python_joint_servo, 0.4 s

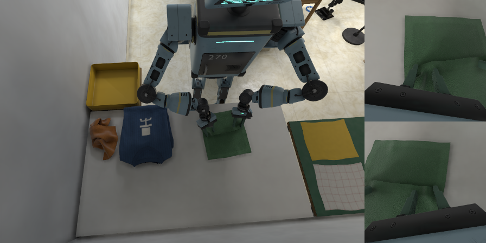R joints 61 36 -95 115 19 -62 66, 391 -72 47, 49 28 -83, 48 -88 -1, 40. L joints 88 25 -132 122 -163 71 118, 354 108 47, 55 -9 -83, -16 -99 0, 36. Torso joints 509. Base. Camera 712 -270 1114, -35 2 -94, 5 100 1
right.servo_j([1.070, 0.631, -1.652, 2.008, 0.328, -1.083, 1.151])
right.gripper.move(0.040)
left.servo_j([1.542, 0.436, -2.296, 2.133, -2.839, 1.247, 2.058])
left.gripper.move(0.036)
torso.move(0.509)
base.move(0.000, 0.000, 0.000)

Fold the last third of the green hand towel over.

right.servo_j([1.094, 0.624, -1.647, 2.000, 0.380, -1.092, 1.130])
left.servo_j([1.565, 0.437, -2.286, 2.124, -2.790, 1.222, 2.032])
left.gripper.move(0.040)
